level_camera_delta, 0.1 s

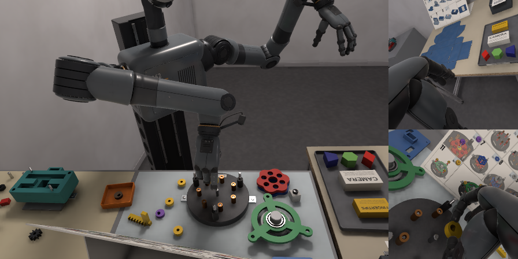R -15 581 540, -5 100 -1, -22 -2 -98, 11, tips 17 28 107, 26 65 108, 6 45 63, -13 42 57. L 438 383 945, 0 100 0, -53 0 85, 96, tips 17 13 122, 29 -106 123, 6 -107 125, -18 -107 121. Base. Camera 663, -7 58 81, 99 12 0

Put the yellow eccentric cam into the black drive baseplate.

R500510500500500500489t502506498i500493497m500500500r500499501 L500500500 B500500500
